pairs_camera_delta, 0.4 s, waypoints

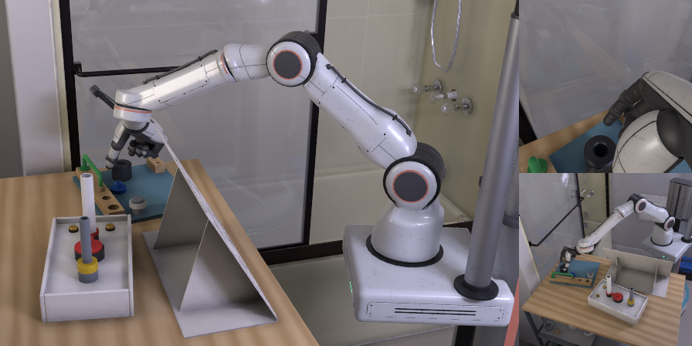R -367 -45 1992, -47 67 57, 47 -35 81, 48, tips 21 19 177, 22 114 178, 9 62 105, -14 57 94, -30 55 85. Base. Camera 886, 4 -91 -42

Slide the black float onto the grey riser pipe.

position x=-1 y=+21 z=+9 grip=-10 thumb thumb_x=+1 thumb_y=+7 thumb_z=+0 index index_x=+0 index_y=-7 index_z=+0 middle middle_x=+0 middle_y=+0 middle_z=+0 ring ring_x=+0 ring_y=+0 ring_z=+0 little little_x=+0 little_y=+0 little_z=+0 | base forward=+0 left=+0 turn_left=+0.0
